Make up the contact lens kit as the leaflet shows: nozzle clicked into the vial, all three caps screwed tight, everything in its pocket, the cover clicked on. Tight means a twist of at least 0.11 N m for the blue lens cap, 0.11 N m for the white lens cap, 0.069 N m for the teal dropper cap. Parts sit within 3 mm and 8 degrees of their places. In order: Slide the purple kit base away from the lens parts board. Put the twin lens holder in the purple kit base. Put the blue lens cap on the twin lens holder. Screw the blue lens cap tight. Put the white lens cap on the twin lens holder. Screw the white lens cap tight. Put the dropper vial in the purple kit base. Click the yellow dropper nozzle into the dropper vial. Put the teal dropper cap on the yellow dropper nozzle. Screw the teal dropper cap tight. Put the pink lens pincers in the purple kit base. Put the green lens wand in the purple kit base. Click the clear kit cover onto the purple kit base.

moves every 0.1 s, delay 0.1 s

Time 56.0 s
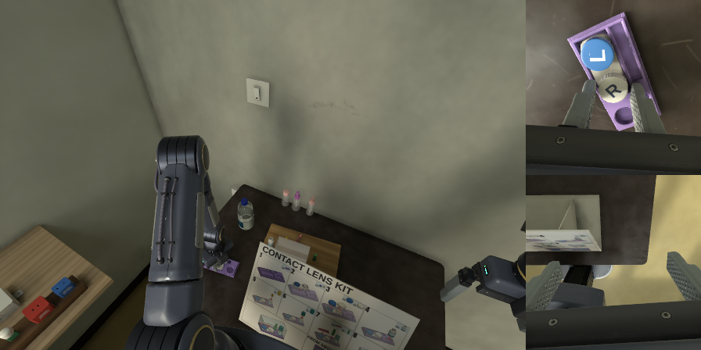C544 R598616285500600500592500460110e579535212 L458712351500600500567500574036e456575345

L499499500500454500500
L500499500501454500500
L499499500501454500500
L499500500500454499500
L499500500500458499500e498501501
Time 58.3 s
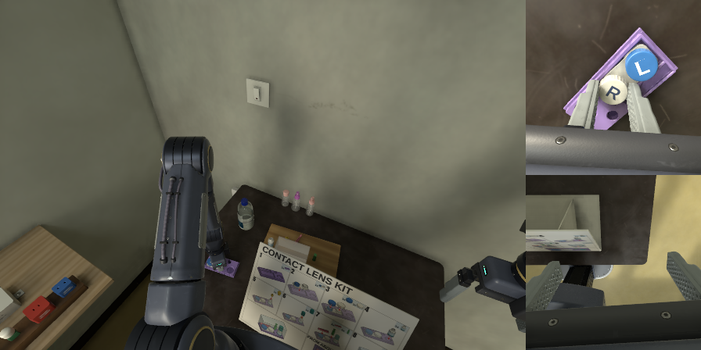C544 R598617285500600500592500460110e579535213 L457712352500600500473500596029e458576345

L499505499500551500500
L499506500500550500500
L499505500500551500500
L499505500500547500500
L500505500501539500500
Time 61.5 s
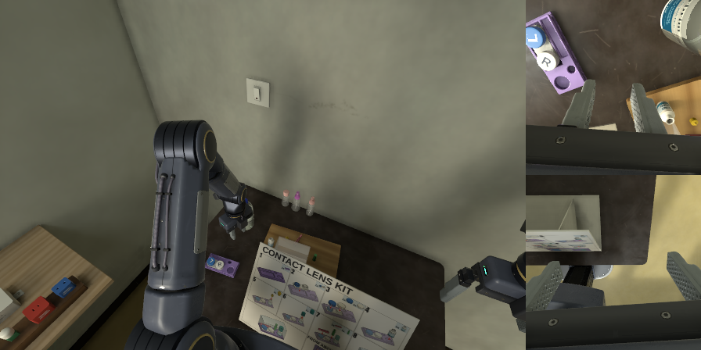C544 R598617285500600500592500460110e579535212 L477688372500600500572501570037e463561335

L552500505500495499500e531509502
L552505499500495500500e533510501
L545512497501496500500
L533520497501497500500
L520523497500498499500
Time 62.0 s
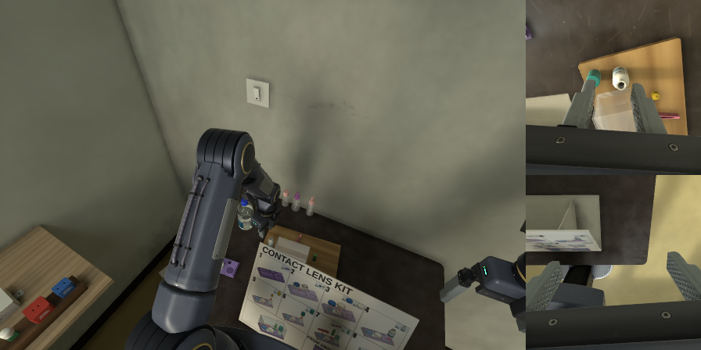C544 R598617285500600500592500460110e579535212 L502692374500600500565500576037e480566337

L509520498500499499500
L502512500
L499505499
hold
hold
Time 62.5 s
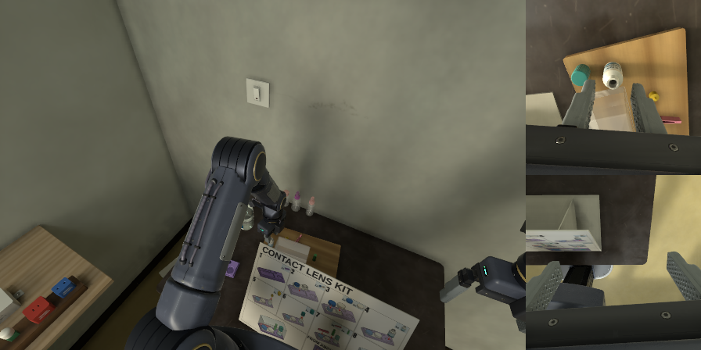C544 R598617285500600500592500460110e579535212 L506699374500600500564500577037e486573339

L500499500
L500502500500499500500
L499507499
L498512499
L499515500
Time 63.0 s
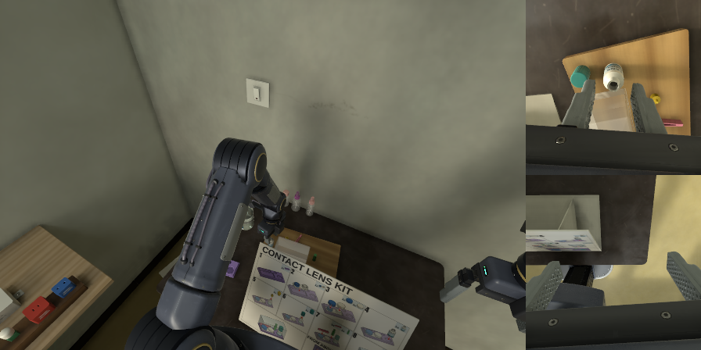C544 R598617285500600500592500460110e579535212 L506702373500600500564500577037e486574340

L500514500
L500511499
L499507499
hold
hold
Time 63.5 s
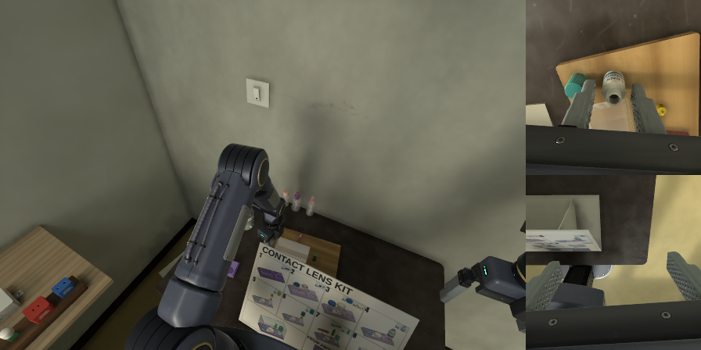C544 R598617285500600500592500460110e579535212 L506708373500600500564500577037e487579342

hold
L500499500500500500477
hold
hold
hold
hold
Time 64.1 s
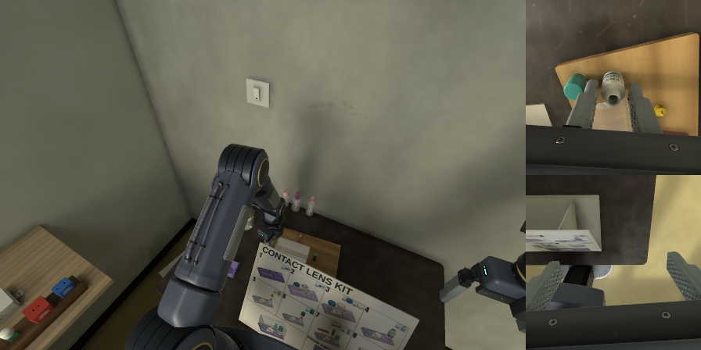C544 R598617285500600500592500460110e579535212 L506708374500600500564500577024e487579342

hold
L499495499500501500500
L499485499500502500500
L497471500500506500500
L491458500500511500500
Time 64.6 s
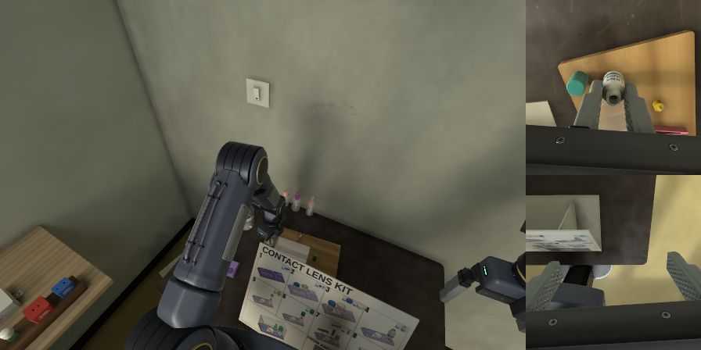C544 R598617285500600500592500460110e579535212 L506704374500600500565500576022e487577341

L479457502500515500500
L463469504500518500500
L451488504500520500500
L445503501499521500500
L447511492500521501500
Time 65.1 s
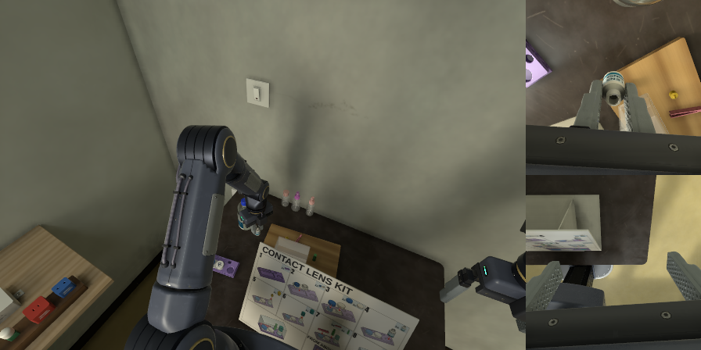C544 R598617285500600500592500460110e579535212 L489689375500600500585499552022e472564337

L455515477500521501500
L465515463500520500500
L475514453500520500500
L484513451500517500500
L489515455500514501500
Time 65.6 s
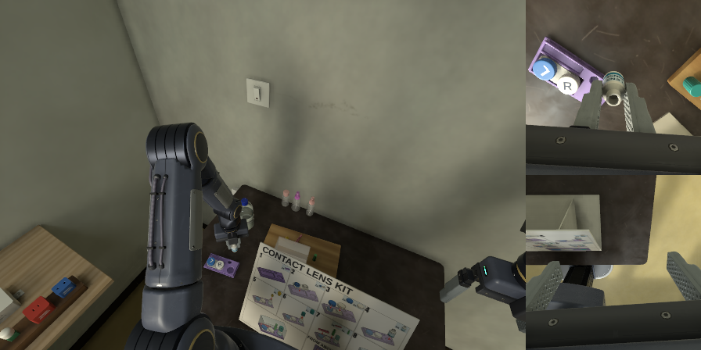C544 R598617285500600500592500460110e580535212 L470697359500600500598500518022e458564338

L492516466500510501500
L496514481500507500500
L498510491
L498505496
L499501498500500500500
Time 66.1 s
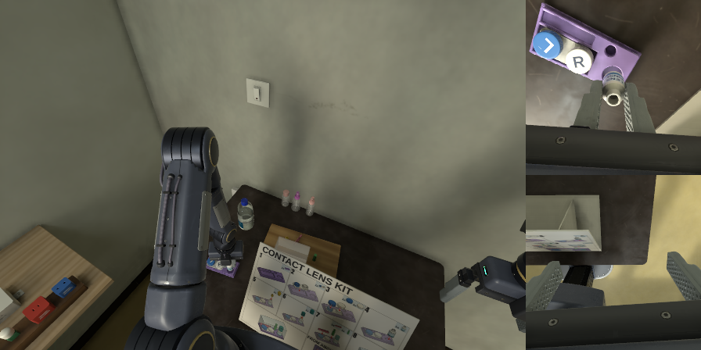C544 R598617285500600500592500460110e579535212 L467704347500600500600500504022e463567340

hold
hold
L500504500
L500508500
L499510499
L499510499
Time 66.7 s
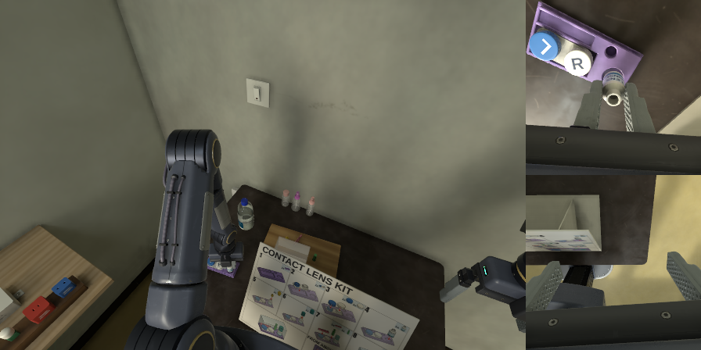C544 R598617285500600500592500460110e579535212 L467706347500600500600500504022e463569341

L499508500
L500506500
L500503499
hold
hold
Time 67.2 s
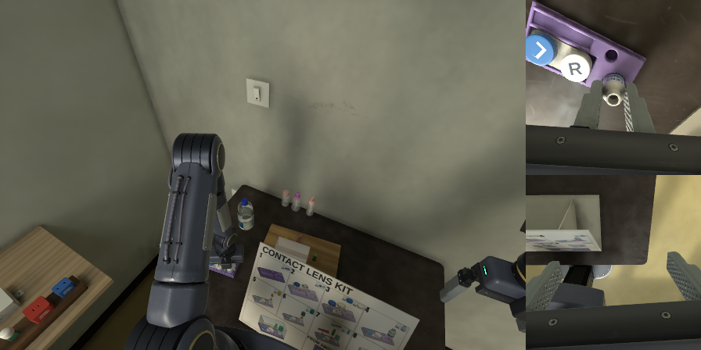C544 R598617285500600500592500460110e579535212 L467710347500600500600500504022e465573343

L500499499
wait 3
L499500500500500500510
L499500500500500500508
hold
hold
L500496499
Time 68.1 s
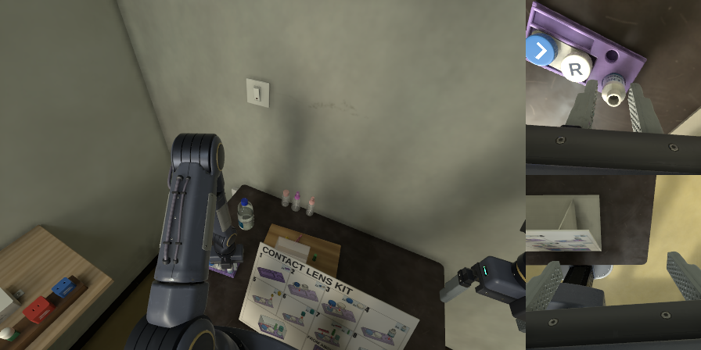C544 R598617285500600500592500460110e579535212 L467710347500600500600500504032e465573343

L500486499
L501474501
L503460505
L507456514
L514462529
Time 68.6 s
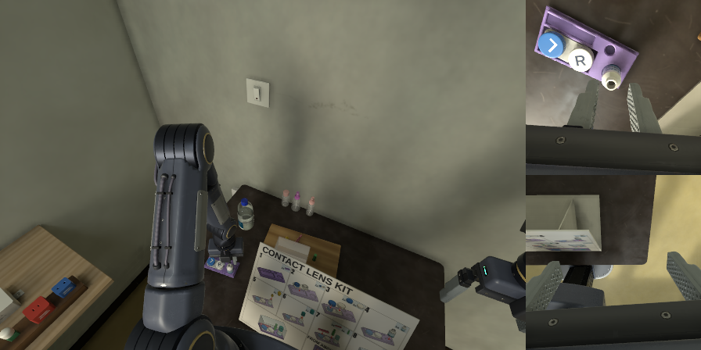C544 R598617285500600500592500460110e579535212 L468697349500600500600500505030e461564338

L520477540
L523489546
L527498547
L532502543
L538502535
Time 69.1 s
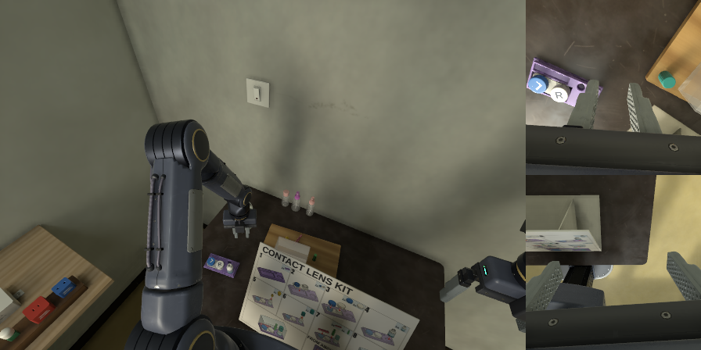C544 R598617285500600500592500460110e580535212 L480689371500600500600500504030e459561336

L545502526
L551502516
L555502506
L554505500
L552513497e533521504
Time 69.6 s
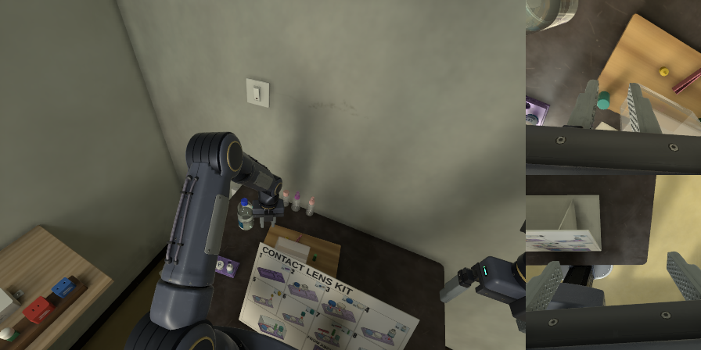C544 R598617285500600500592500460110e579535212 L505690381500600500600500504030e474570341

L544522497
L530529498
L517530498
L506524499
L502515499
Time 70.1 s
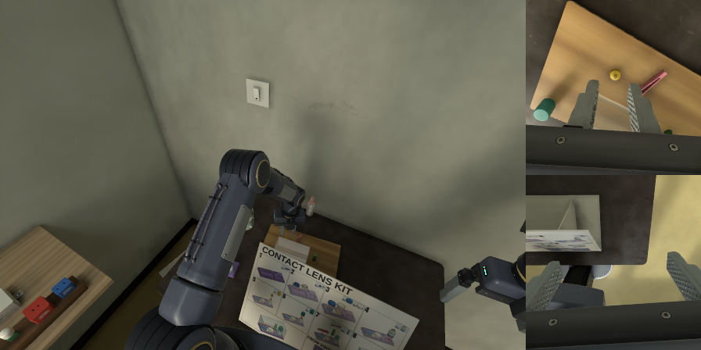C544 R598617285500600500592500460110e579535212 L522703380499600500600501504030e488583343

hold
L499501499
hold
hold
L499504500500500500495
L499509500
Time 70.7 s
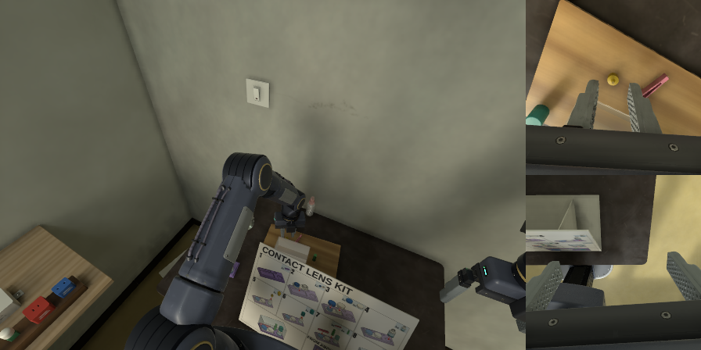C544 R598617285500600500592500460110e579535212 L523706380500600500600500504030e489586344

L499512500
L499513500
L499511500500501499500
L499507499
L500503499
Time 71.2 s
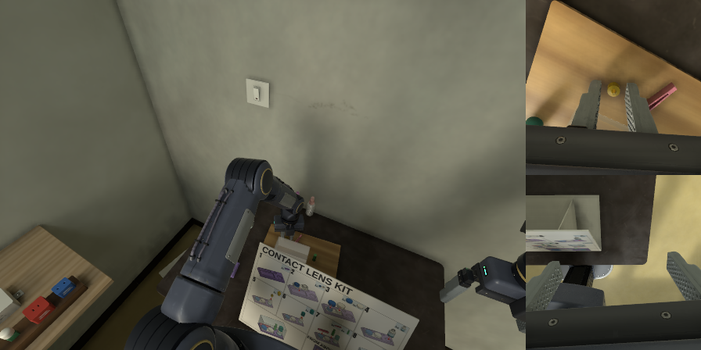C544 R598617285500600500592500460110e579535212 L522712380500600500600500504025e490591345

L500501499
hold
hold
L499499500500500500475
hold
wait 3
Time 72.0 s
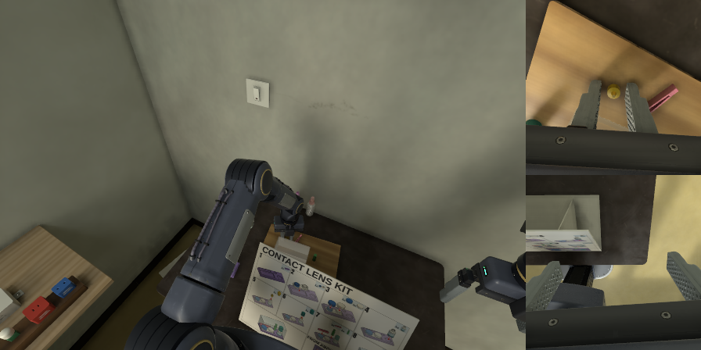C544 R598617285500600500592500460110e579535212 L522713380500600500600500504021e490592346

hold
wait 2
L500494499
L500484499
L497470499
L493457499
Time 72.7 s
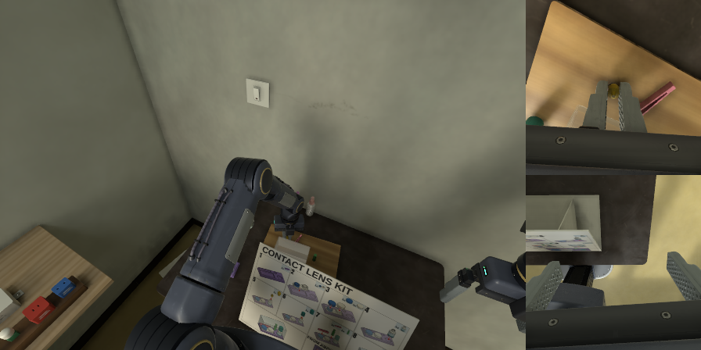C544 R598617285500600500592500460110e579535212 L523710380500600500600500504011e489590345

L484453500
L471458501
L457471501
L449485501
L445494499
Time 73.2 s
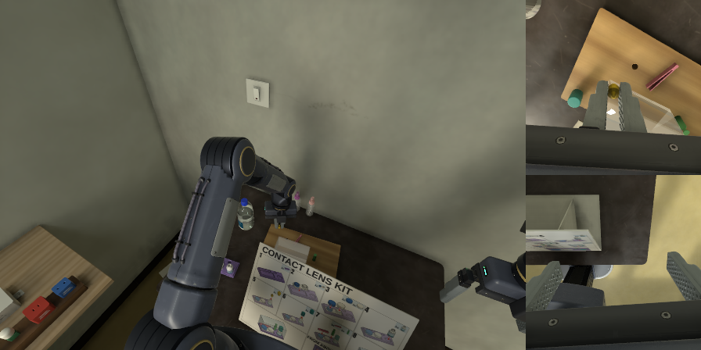C544 R598617285500600500592500460110e579535212 L511690381501600500600499504011e478572341

L446499494500499501500
L448499486
L452499475
L460499465
L466500456
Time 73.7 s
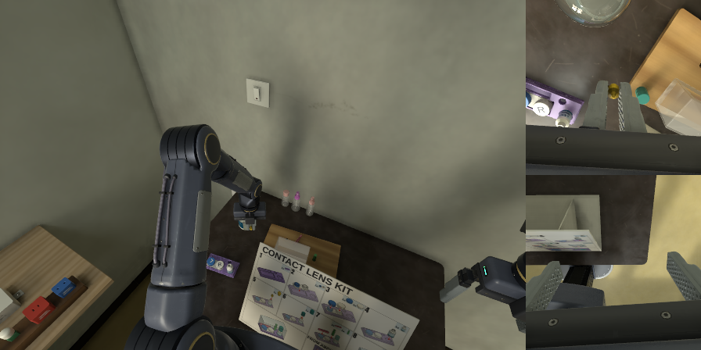C544 R598617285500600500592500460110e579535212 L484689375500600500600500504011e462564338

L473502453
L475506451
L480513458500500500500
L485521468
L491523480
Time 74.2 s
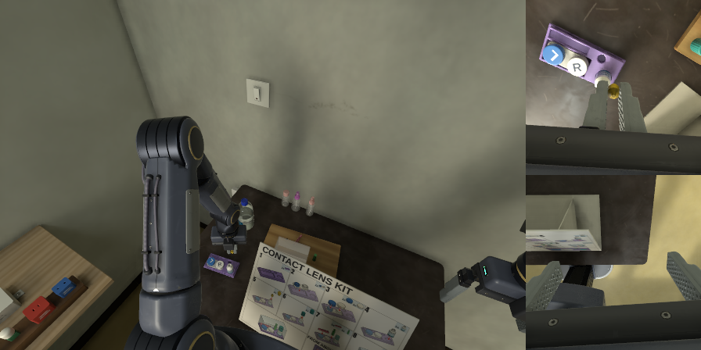C544 R598617285500600500592500460110e580535212 L470692353500600500600500504011e458558334

L495520490
L498512497
L499505499
hold
hold
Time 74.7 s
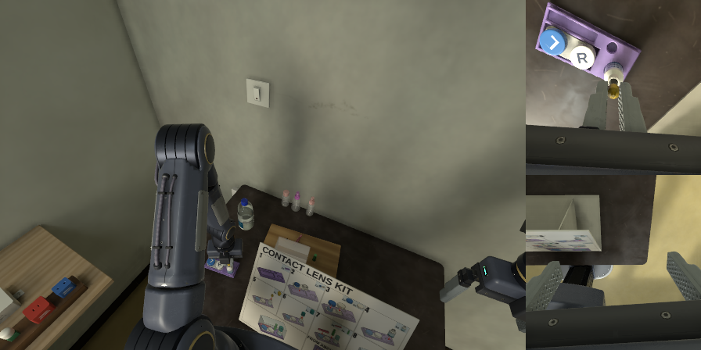C544 R598617285500600500592500460110e579535212 L467700347500600500600500504011e461564338

hold
L500503500
L500507500
L500510500
L500509500
L499510499
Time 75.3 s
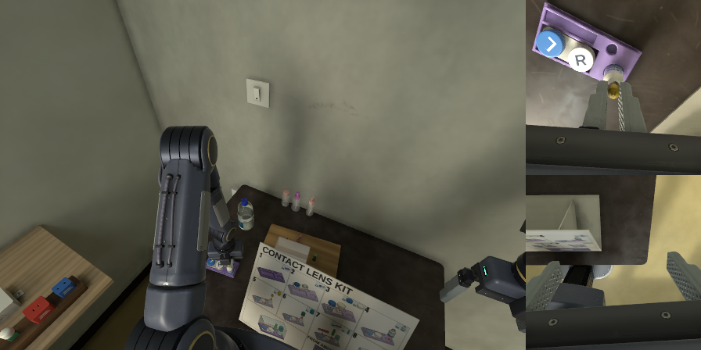C544 R598617285500600500592500460110e579535212 L467703347500600500600500504011e462566340

L499511499
hold
hold
L499503499
L499499499
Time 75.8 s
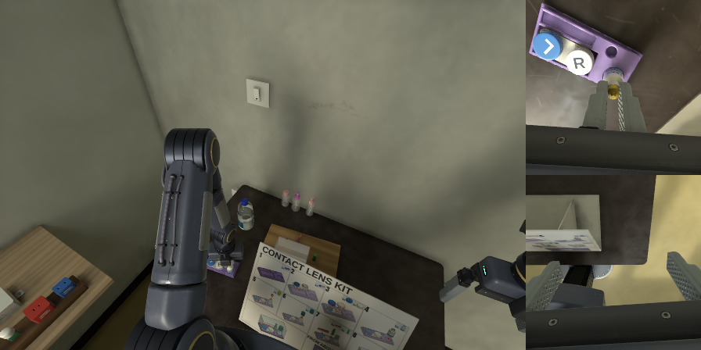C544 R598617285500600500592500460110e579535213 L467704348500600500600500504011e463568341

L500496499
L500494499
hold
hold
hold
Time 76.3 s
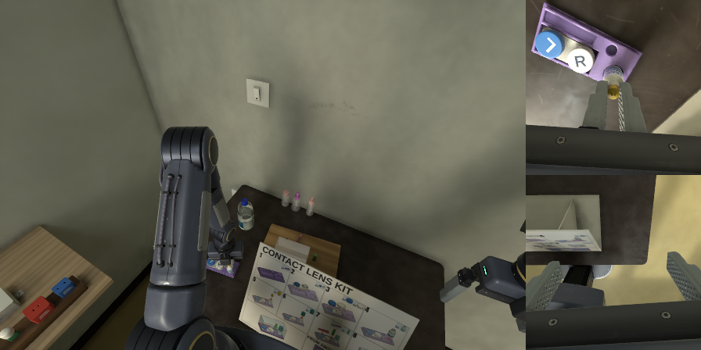C544 R598617285500600500592500460110e579535212 L467703347500600500600500504012e463566340

L500501500
L499503499
L499504499
hold
L500501499
hold
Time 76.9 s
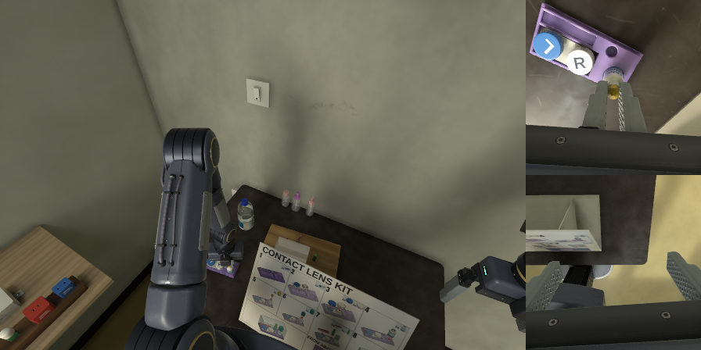C544 R598617285500600500592500460110e579535212 L467704347500600500600500504012e463568341

hold
L500500499500500500519
hold
hold
hold
hold
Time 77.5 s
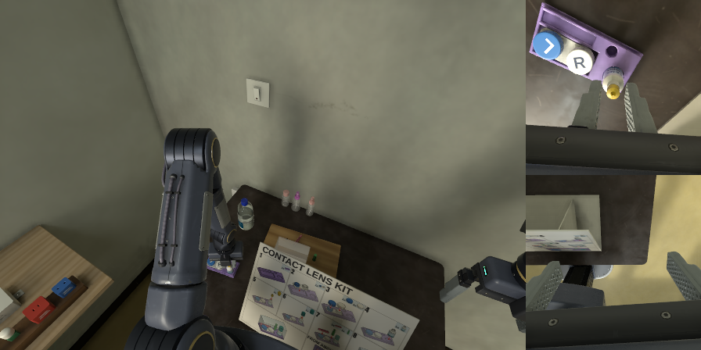C544 R598617285500600500592500460110e579535212 L467704347500600500600500504031e463568341

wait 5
L500494500
L500484500
L500471500500498500500
L501459500500494500500e482466473
L505453504500489500500
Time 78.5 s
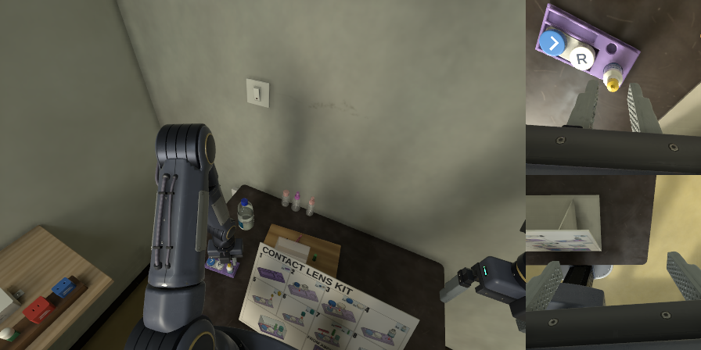C544 R598617285500600500592500460110e579535212 L467698348500600500600500505031e461562337

L510452509500487500500
L519457517500486500500
L529468524500485500500
L537477527499484500500
L543480525500483500500
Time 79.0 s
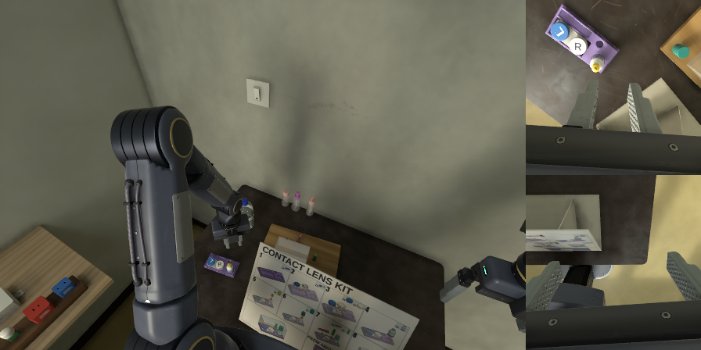C544 R598617285500600500592500460110e580535213 L475676355500600501596500528031e458548323

L545487519500483500500
L546496514500483499500
L539513510500483499500
L524533505501484500500
L511548502501484500500
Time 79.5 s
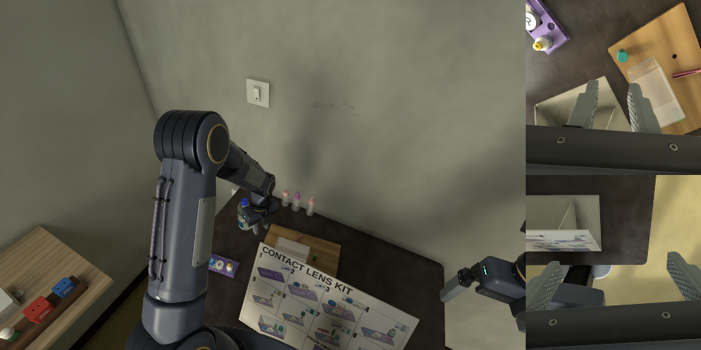C544 R598617285500600500592500460110e579535212 L497673364500600500583500556031e472551325

L503552501500485499500
L499548500500488499500
L499541499501491500500
L499531499501493500500
L499522499500495500500
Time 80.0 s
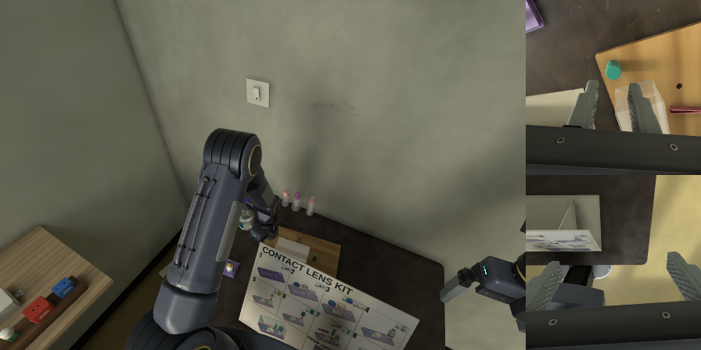C544 R598617285500600500592500460110e579535212 L500697365500600500567501574031e485567336

L499512500
hold
hold
hold
L499503499
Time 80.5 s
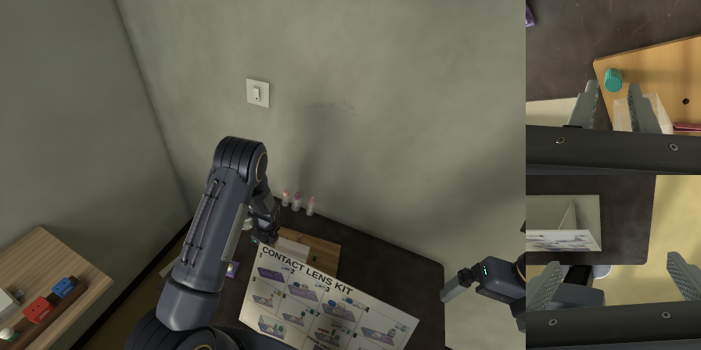C544 R598617285500600500592500460110e579535212 L500704365500600500564501577031e486572339

L500508499501500499500
L500512499
L499512499
L499510500
L500507499
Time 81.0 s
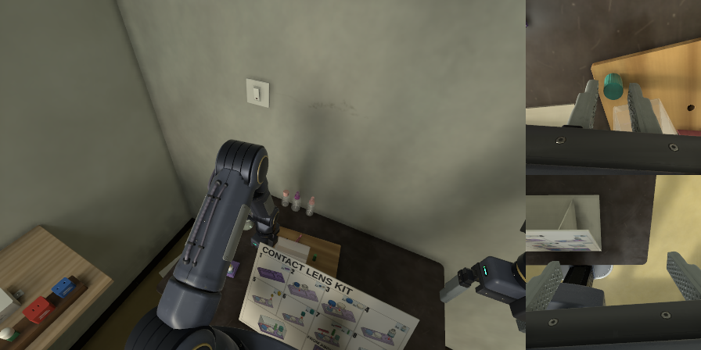C544 R598617285500600500592500460110e579535212 L500709365500600500564500577031e487576340

L500503499
hold
hold
L499499500
hold
hold
L500499499500500500479
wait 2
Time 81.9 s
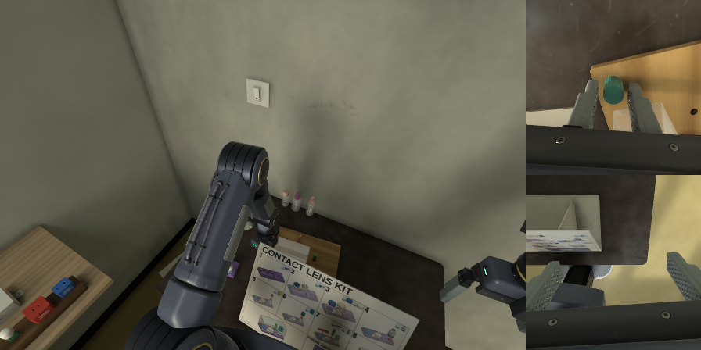C544 R598617285500600500592500460110e579535212 L500710365500600500564500577031e487578341

hold
hold
hold
L499495500
L499486500500501500500
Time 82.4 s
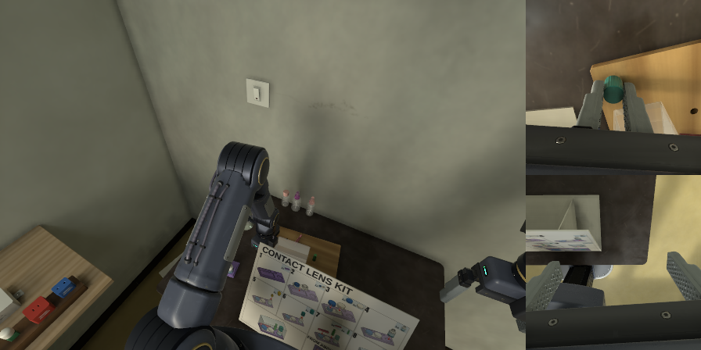C544 R598617285500600500592500460110e579535212 L500710365500600500564500577019e487577341

L499472499500503500500
L500459499500504500500e488468485
L500450499500505500500e484463481
L498447499500506500500e482462478
L493449497500507501500e479465477
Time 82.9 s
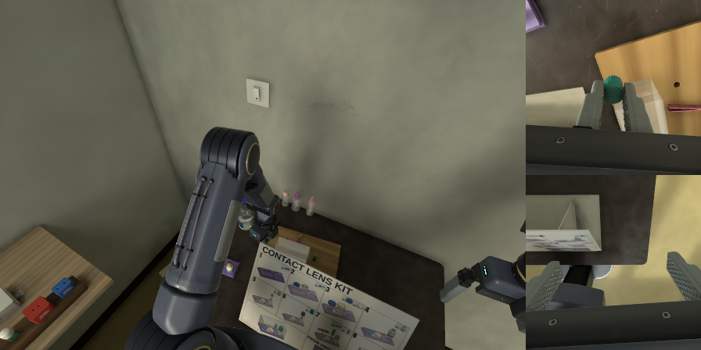C544 R598617285500600500592500460110e579535212 L500691365501600501569499573019e483565335

L485451496500508501500e474468477
L474462493499508500500e470473479
L461477489499508500500e467480484
L453490483500508500500
L452495477500508500500
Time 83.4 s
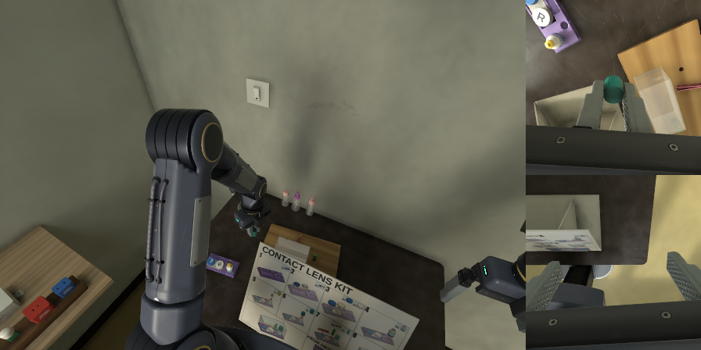C544 R598617285500600500592500460110e579535212 L487672361500600500578500562019e468549324

L456502472500508500500
L462512470500507501500
L472526475500507501500
L483540483499507501500
L491544492499506500500
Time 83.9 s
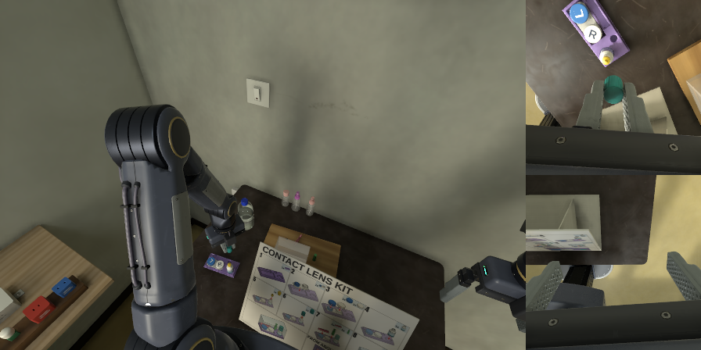C544 R598617285500600500592500460110e580535213 L469679349500600500586500551019e457546321

L497541497500505500500
L499531499501503500500
L500522498
L500512499
hold
